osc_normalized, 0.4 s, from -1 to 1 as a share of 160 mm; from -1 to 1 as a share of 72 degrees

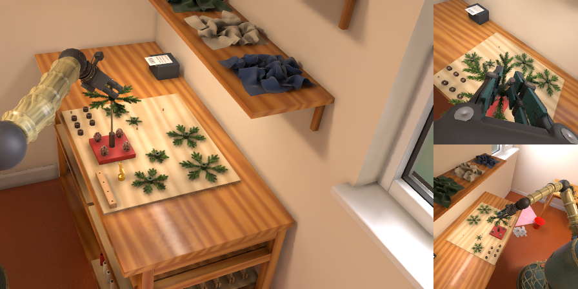R 733 103 1104, 54 45 -71, 64 -77 0, 23. Camera 699 -1456 2084, 21 77 -61, 98 -18 12

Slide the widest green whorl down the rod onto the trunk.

[-0.002, -0.003, -0.536, 0.000, 0.000, 0.000, 1.00]
